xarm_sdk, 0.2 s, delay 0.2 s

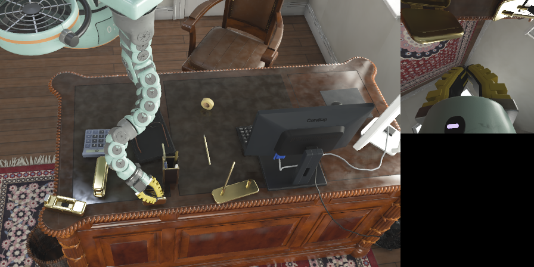R 530 -234 144, 77 17 -62, 23 83 51, 0. Camera 1015 -814 1503, -31 53 -79, 80 59 8
arm.set_servo_cartesian([529.9, -233.5, 143.8, 140.3, 36.6, 138.4])
arm.set_gripper_position(0)

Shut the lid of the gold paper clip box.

arm.set_servo_cartesian([529.9, -233.4, 115.4, 140.3, 36.6, 138.5])
arm.set_gripper_position(4)
